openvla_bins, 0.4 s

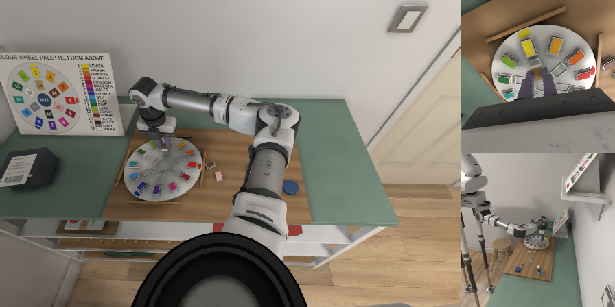R -230 -30 771, -1 60 80, 99 10 -7, 18. Base. Head -7 53. Camera 668, 0 -60 -80

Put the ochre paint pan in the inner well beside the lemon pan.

125 131 133 127 119 115 0 128 128 128 128 128
